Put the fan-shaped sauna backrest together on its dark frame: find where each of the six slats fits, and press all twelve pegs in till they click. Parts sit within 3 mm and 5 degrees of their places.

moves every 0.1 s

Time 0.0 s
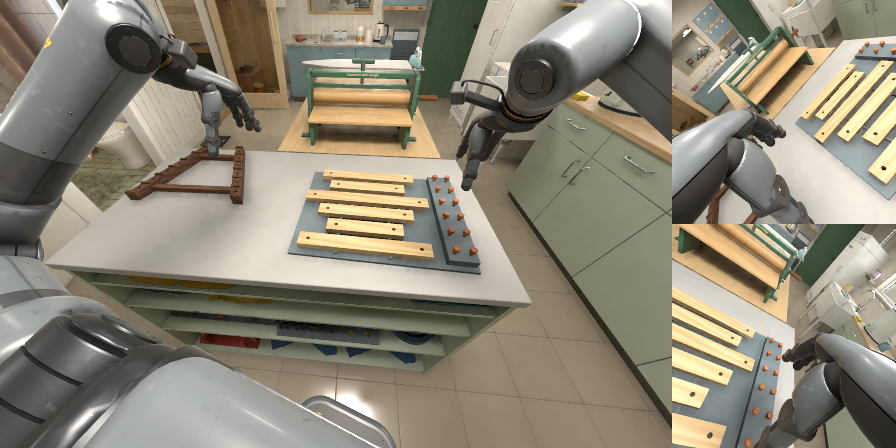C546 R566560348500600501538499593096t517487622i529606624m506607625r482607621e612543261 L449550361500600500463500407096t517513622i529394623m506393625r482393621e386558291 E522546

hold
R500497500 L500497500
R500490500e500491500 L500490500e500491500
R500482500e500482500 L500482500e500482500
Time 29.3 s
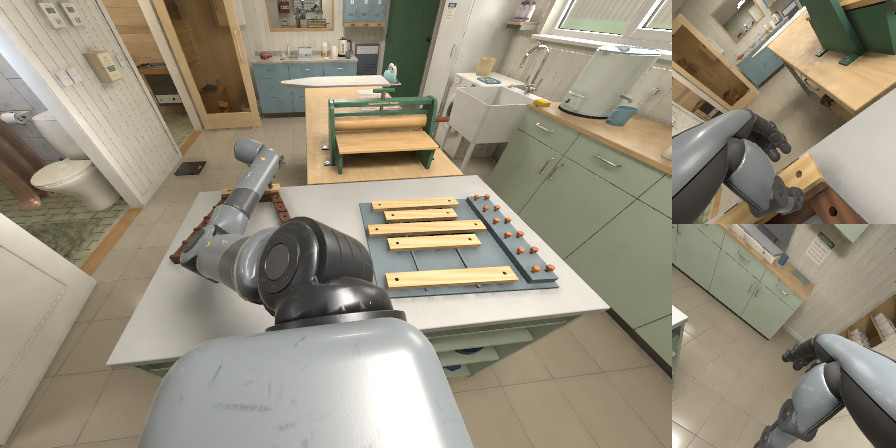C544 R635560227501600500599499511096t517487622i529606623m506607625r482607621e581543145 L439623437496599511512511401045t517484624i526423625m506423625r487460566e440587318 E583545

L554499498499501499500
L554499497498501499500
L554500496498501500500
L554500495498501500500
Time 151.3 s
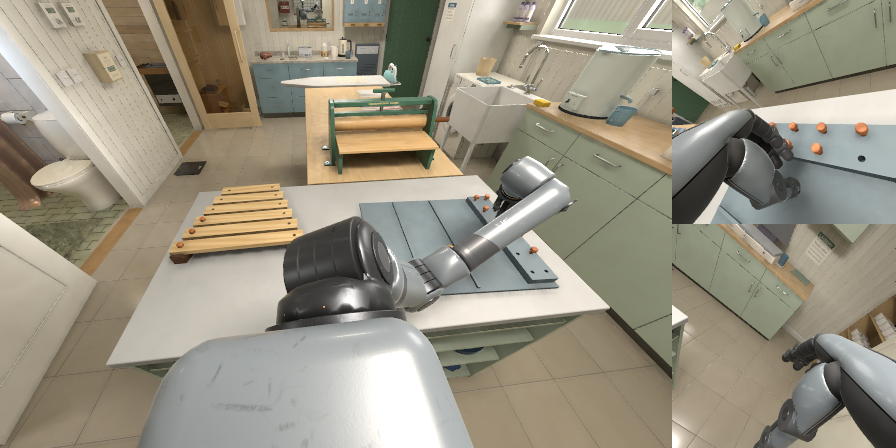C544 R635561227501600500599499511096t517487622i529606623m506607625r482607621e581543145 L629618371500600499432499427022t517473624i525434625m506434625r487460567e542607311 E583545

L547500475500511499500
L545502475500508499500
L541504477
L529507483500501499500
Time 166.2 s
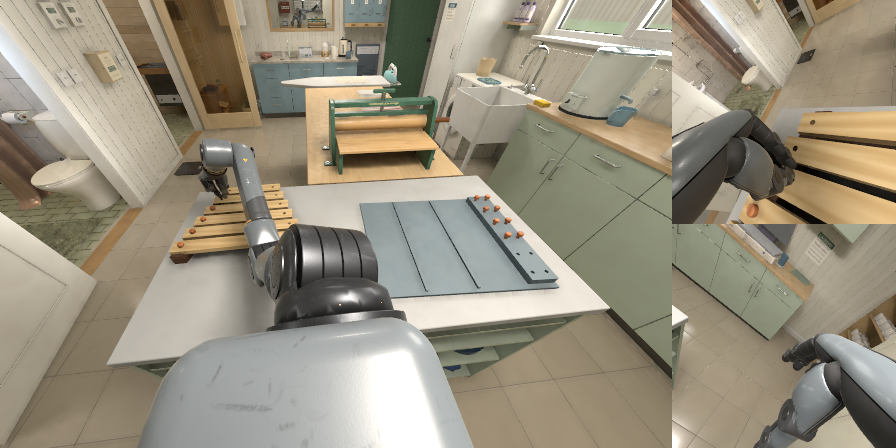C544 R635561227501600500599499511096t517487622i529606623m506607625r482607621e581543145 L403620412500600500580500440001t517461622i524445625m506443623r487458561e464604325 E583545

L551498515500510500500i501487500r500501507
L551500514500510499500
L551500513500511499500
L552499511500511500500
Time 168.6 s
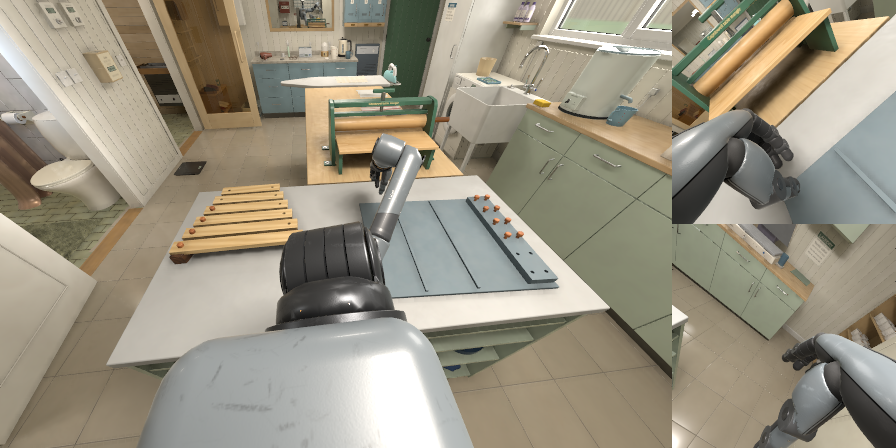C544 R635561227501600500599499511096t517487622i529606623m506607625r482607621e581543145 L544619417500600500492500400021t517472624i525434625m506434624r487459567e513615321 E583545

L552499487500511499500
L551499486500511499500
L551499485500511499500
L551499484500511500500
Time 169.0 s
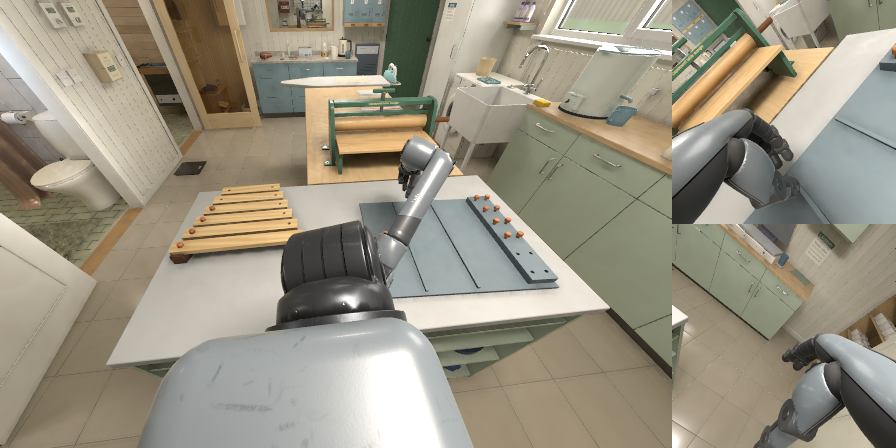C544 R635561227501600500599499511096t517487622i529606623m506607625r482607621e581543145 L567619410500600500475500403021t517472624i525434625m506434624r487459567e520614320 E583545

L550499483500511500500
L550498482500511499500
L550499481500511499500
L549499479500510499500
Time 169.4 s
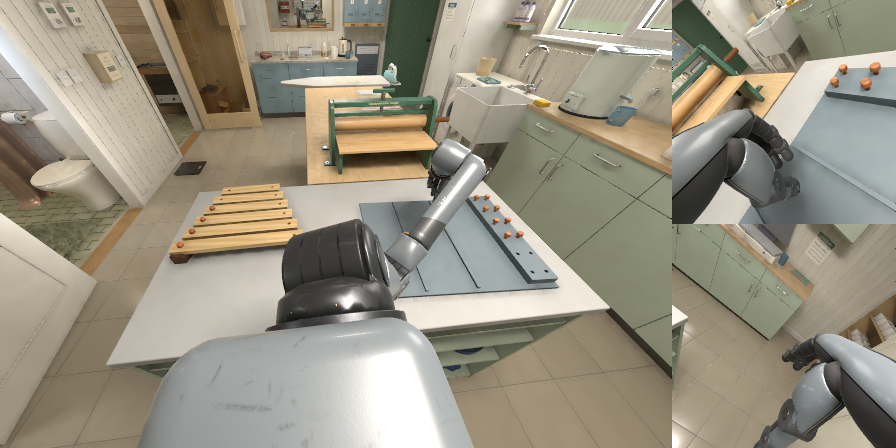C544 R635561227501600500599499511096t517487622i529606623m506607625r482607621e581543145 L589618402500600499459500409021t517472624i525434625m506434624r487459567e528611319 E583545

L548499478500510499500
L548499478500511499500
L548499477500511500500
L547499475500510500500
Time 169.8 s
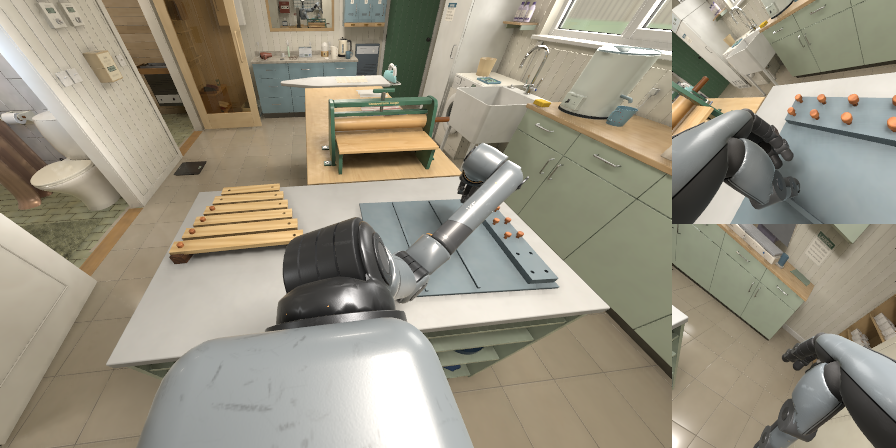C544 R635561227501600500599499511096t517487622i529606623m506607625r482607621e581543145 L610618392500600499445499416021t517472624i525434625m506434624r487459567e537607317 E583545

L547499475500510499500
L547499474500511499500
L545500474500509499500
L542503474500505499500
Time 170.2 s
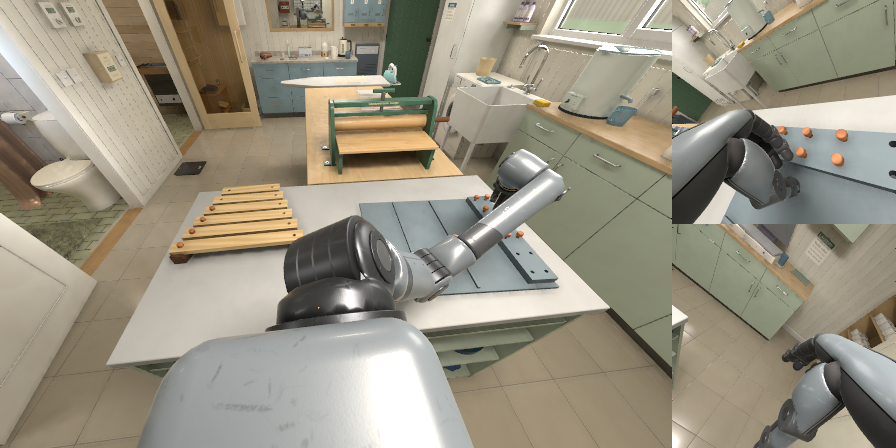C544 R635561227501600500599499511096t517487622i529606623m506607625r482607621e581543145 L631618380501600499434500425021t517472624i525434625m506434624r487459567e546602315 E583545

L534506478
L522508486501501500500
L512507493
L504503497500500499500
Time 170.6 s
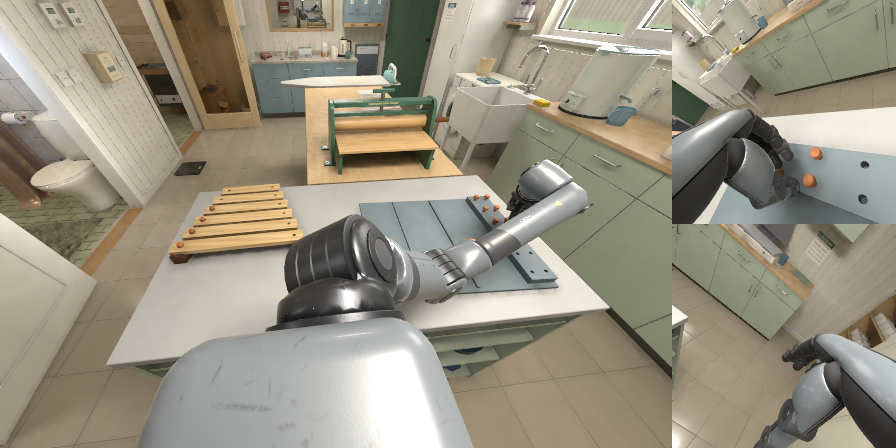C544 R635561227501600500599499511096t517487622i529606623m506607625r482607621e581543145 L640621375500600500433500426021t517472624i525434625m506434624r487459567e550599312 E583545

hold
hold
hold
L501505498
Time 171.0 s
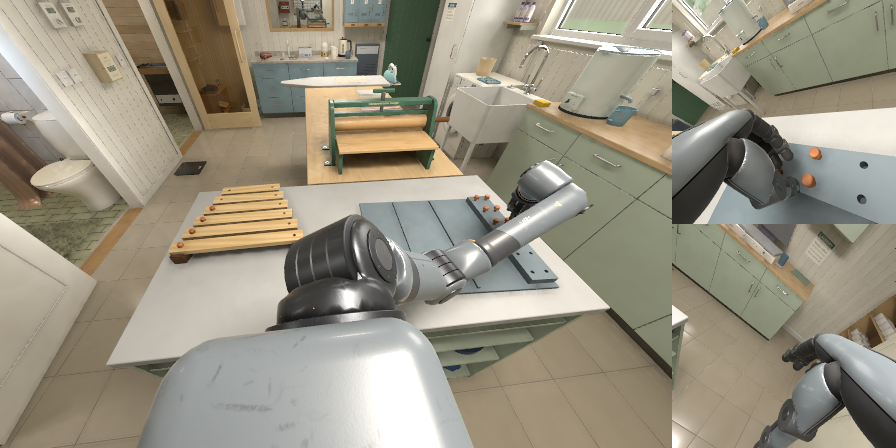C544 R635561227501600500599499511096t517487622i529606623m506607625r482607621e581543145 L640621375501600500433500426021t517472624i525434625m506434624r487459567e550599312 E583545

L502511496500500501500
L502517496
L501519496
L500517497
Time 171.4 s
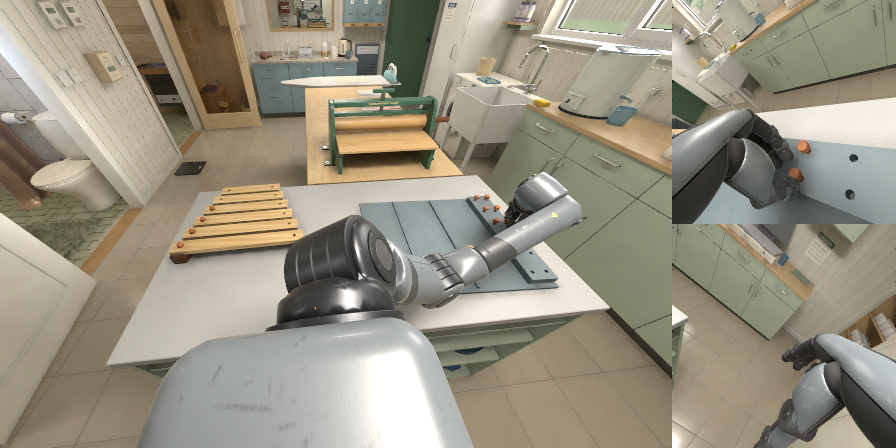C544 R635561227501600500599499511096t517487622i529606623m506607625r482607621e581543145 L640629373500600500433500426021t517472624i525434625m506434624r487459567e549601310 E583545

L500514499t500496500i500504500m500502500
L500511500t500493500i499506500m500505500
L500507500
Lt500494500i499506500m500505500
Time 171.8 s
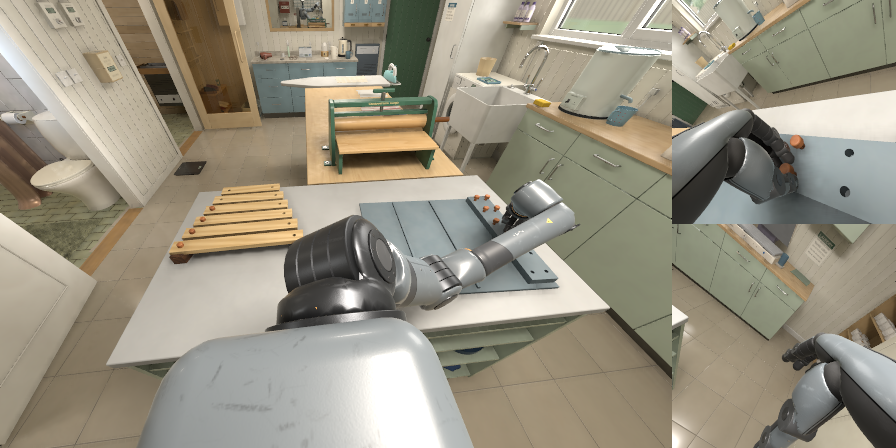C544 R635561227501600500599499511096t517487622i529606623m506607625r482607621e581543145 L640633373500600500433500426012t517467624i525439625m506438625r487459567e548602310 E583545

L500501499t500499499i500501499m500502500
Lt501492498i500504499m500503499r500500499
Lt502484494i499507497m500505497r500500497
Lt502479492i499510496m500508496
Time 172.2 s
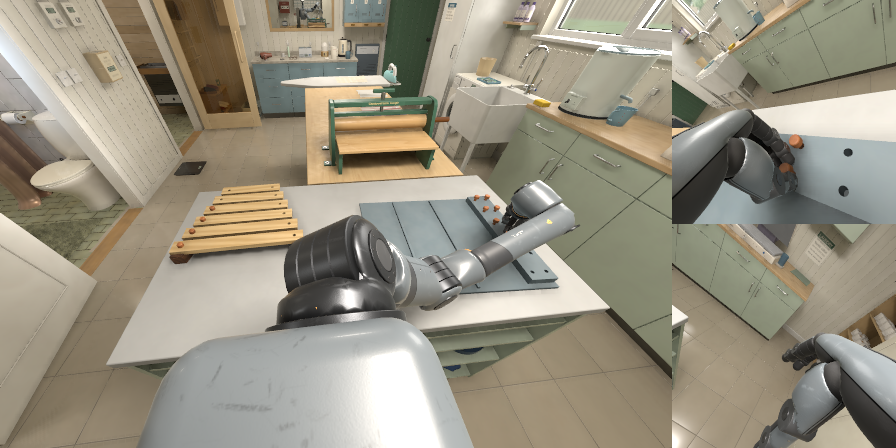C544 R635561227501600500599499511096t517487622i529606623m506607625r482607621e581543145 L640633372500600500433500426009t517465623i525441625m506439624r487459565e548602310 E583545

Lr500500497
L500498500t502486495i499508497m500508497r500500497
L499489500t501488496i499507498m500507497r500500497
L499479501r500500497
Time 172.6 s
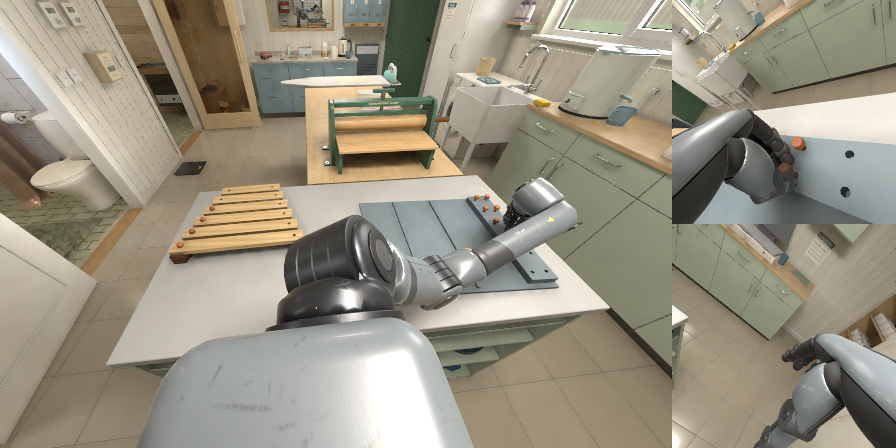C544 R635561227501600500599499511096t517487622i529606623m506607625r482607621e581543145 L640630373500600500433500426008t517464623i525441624m506439624r487459562e549601310 E583545

L494469504500499500500r500500497
L487464508500497500500
L474469516500495500500t502486496r500499497
L461479523500492500500t502485495i499508497m500508497
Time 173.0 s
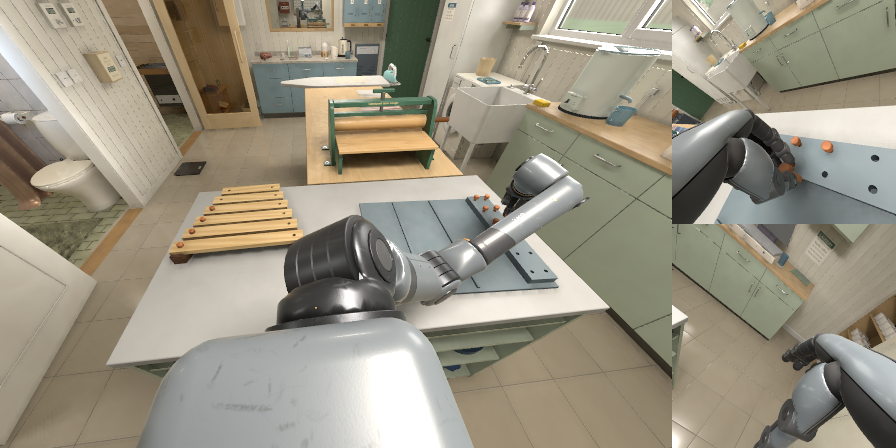C544 R635561227501600500599499511096t517487622i529606623m506607625r482607621e581543145 L632616378501600500438500422008t517465623i525441624m506439624r487459558e548601312 E583545

L454489527500490501500t502483494i499509497m500509496r500499498
L452496528500490501500t502482493i499510497m500510496r500499499
L451499527500490501500r500499499
L451500526500489500500
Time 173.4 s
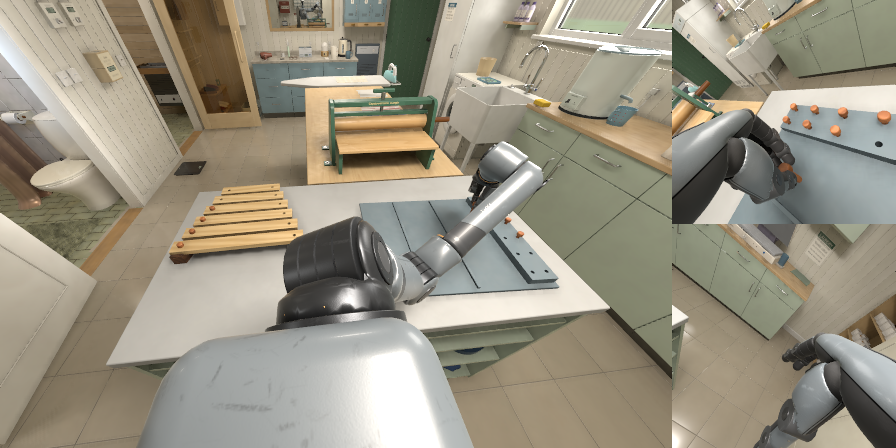C544 R635561227501600500599499511096t517487622i529606623m506607625r482607621e581543145 L611614390501600500451500413008t517464623i525441625m506439624r486457557e540606315 E583545

L451500525500489500500
L450500524500490501500
L450500523500490501500t502484495i499508497m500509496
L450501522500489500500t502488496i500506497m500507497
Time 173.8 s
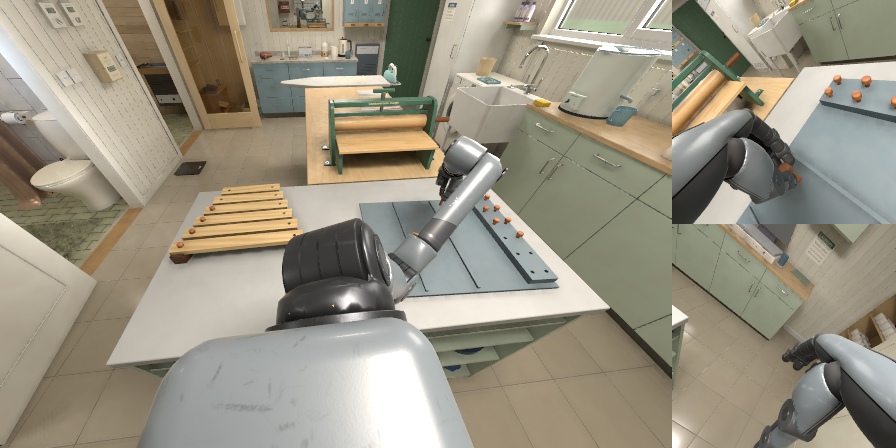C544 R635561227501600500599499511096t517487622i529606623m506607625r482607621e581543145 L589614400501600500465501406008t516464623i525441625m506439624r486457556e532610318 E583545

L449501521500489500500
L449500520500489501500
L449500520500489501500
L448500519500489501500
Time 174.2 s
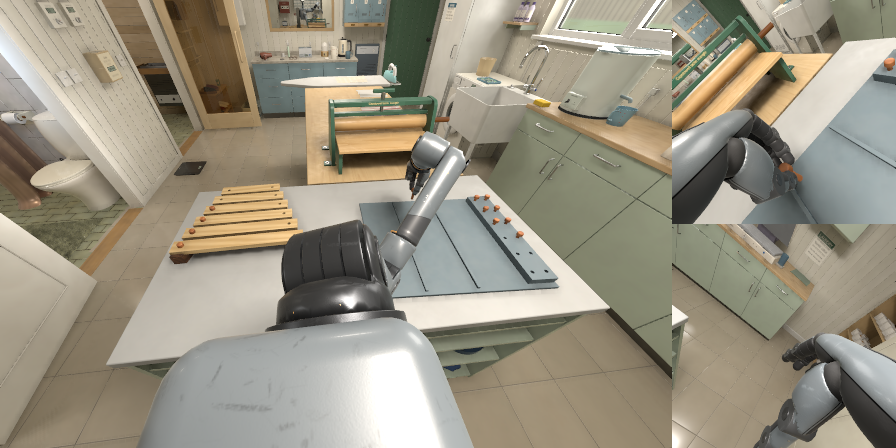C544 R635561227501600500599499511096t517487622i529606623m506607625r482607621e581543145 L566615410501600500482500402008t517465623i525441624m506439624r486457556e524612320 E583545

L447500517500489500500
L448500516500489500500
L448500515500489501500
L447500515500489501500e479501507
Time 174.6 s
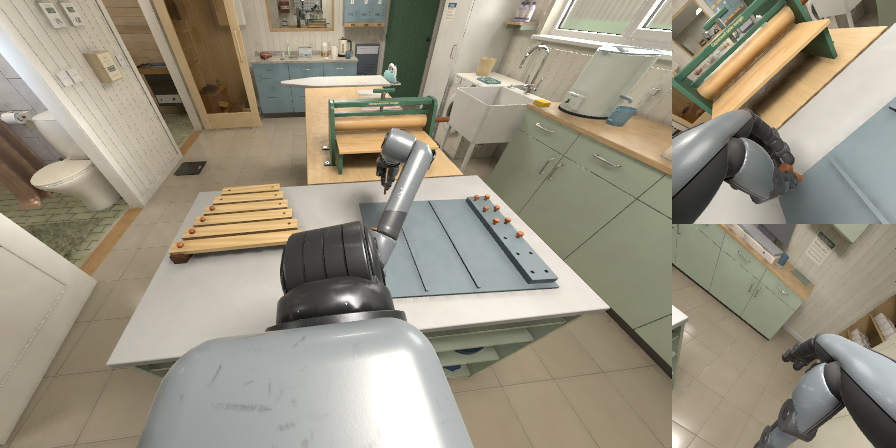C544 R635561227501600500599499511096t517487622i529606623m506607625r482607621e581543145 L543615417500600500498500400008t517465623i525441624m506439624r486457556e516614322 E583545

L446500514500489500500
L446500512500489500500
L447500511500489501500
L446500510500489501500t501486496
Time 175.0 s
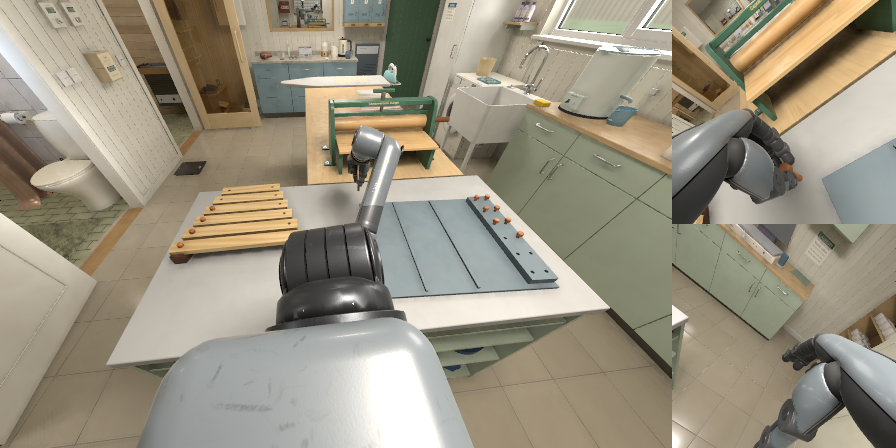C544 R635561227501600500599499511096t517487622i529606623m506607625r482607621e581543145 L519615422500600500515500401008t517465623i525441624m506439624r486457556e508614324 E583545

L446500509500489500500t501487496i500506499
L446500508500489500500
L445500507500489501500i499507498
L445500506500489501500
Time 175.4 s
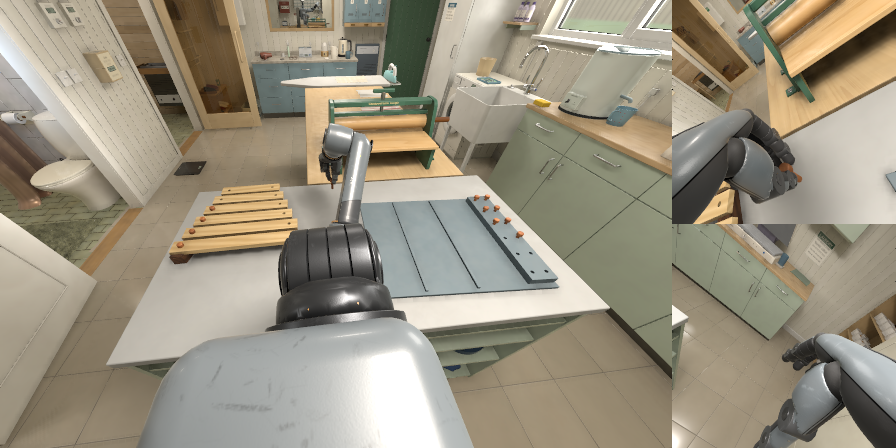C544 R635561227501600500599499511096t517487622i529606623m506607625r482607621e581543145 L494614426500600500532500405008t517465623i525441625m506439624r486457556e500613326 E583545

L445500505500489500500
L446501504500489500500m500508497
L446500503500490501500m500507497
L445500502500490501500t502486495m500508496
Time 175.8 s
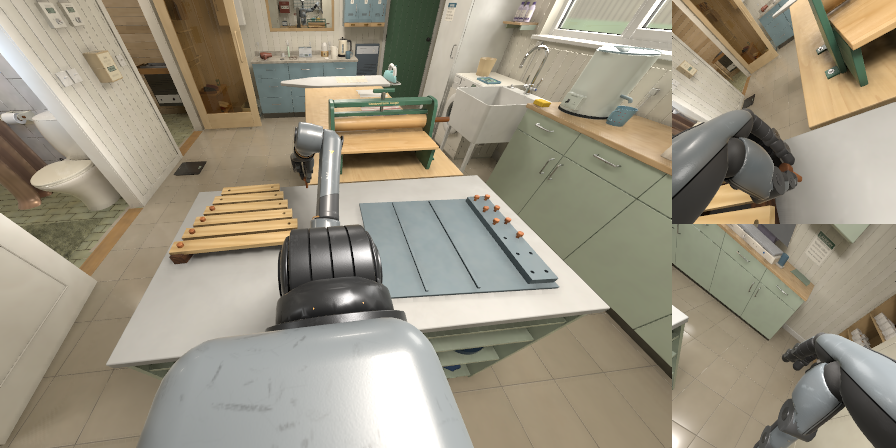C544 R635561227501600500599499511096t517487622i529606623m506607625r482607621e581543145 L470615428500600500546500411008t517465623i525441625m506439624r486457556e493611329 E583545

L445500501501489500500e478494504
L445500500501489500500e477493503
L445500498500489501500t501487496m500507497
L445500497500489501500t501485495m500508497
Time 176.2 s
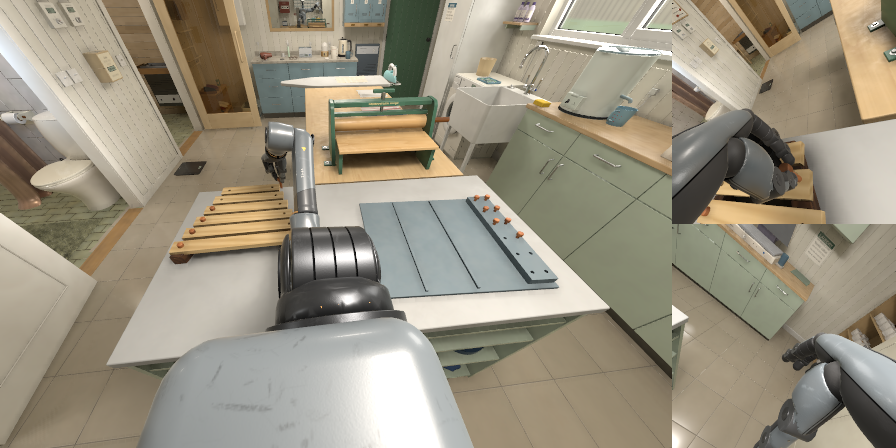C544 R635561227501600500599499511096t517487622i529606623m506607625r482607621e581543145 L446615428501600500561500420008t517465623i525441624m506439624r486457556e483608331 E583545

L445500497500489501500t502483494i499508497m500509496
L445500496500489501500t502482493i499509497m500510496
L445500494500490500500
L445500493501490500500
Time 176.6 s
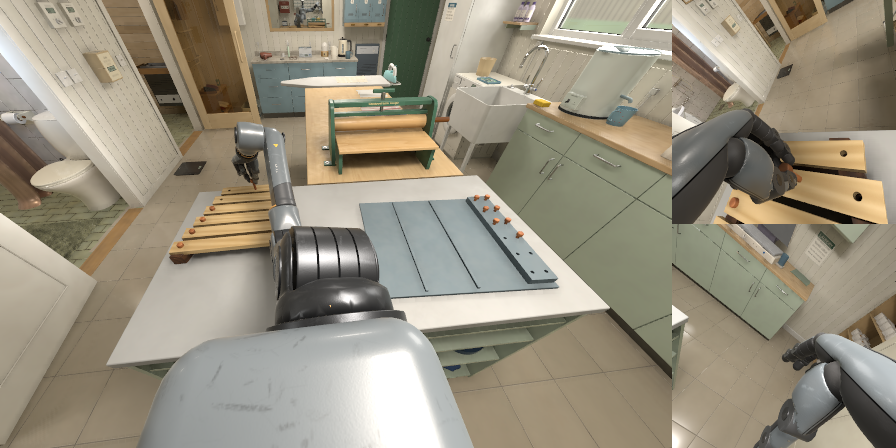C544 R635561227501600500599499511096t517487622i529606623m506607625r482607621e581543145 L421615426501600500572499431008t517464623i525441625m506439624r486457556e474602333 E583545

L446500493501489501500
L446501492500490501500
L448502492500493501500
L452505492500495501500
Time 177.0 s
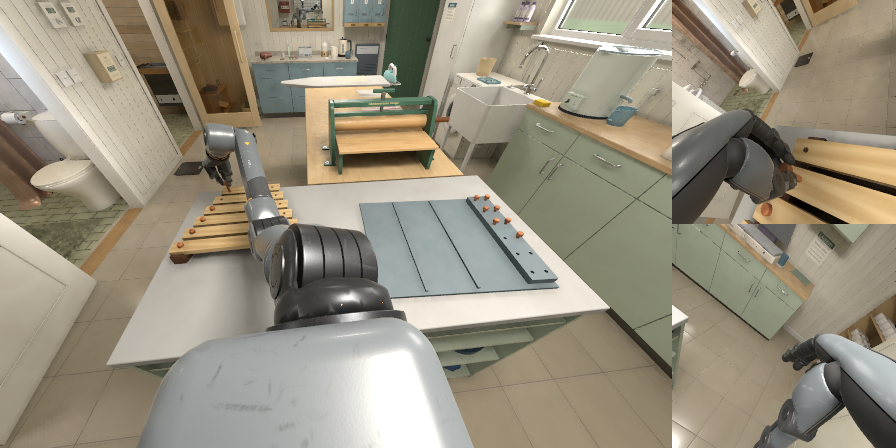C544 R635561227501600500599499511096t517487622i529606623m506607625r482607621e581543145 L398616423501600500581499441008t517464623i525441625m506439624r486457556e464595335 E583545

L465508493
L479509496
L491506498t502485495i499508497m500509496
Lt501488497i500506498m500508497
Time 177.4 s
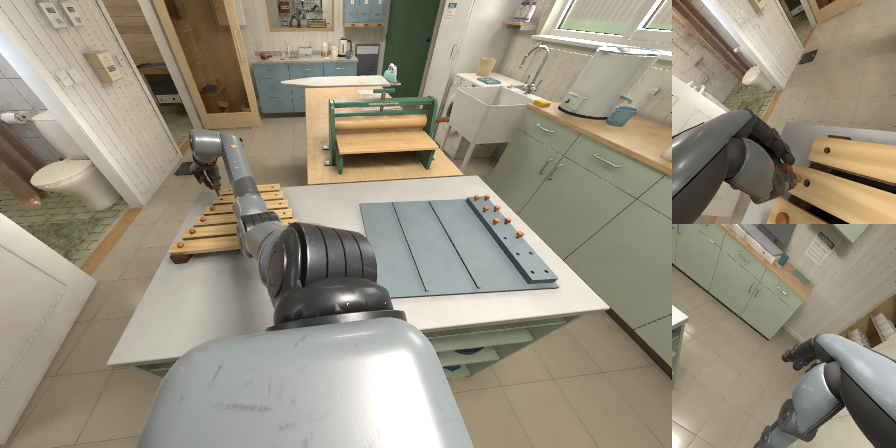C544 R635561227501600500599499511096t517487622i529606623m506607625r482607621e581543145 L390619421500600500581500442008t517464623i525441625m506439624r486457556e459591334 E583545

L500500500
hold
Lt502487496m500507497
L501502500
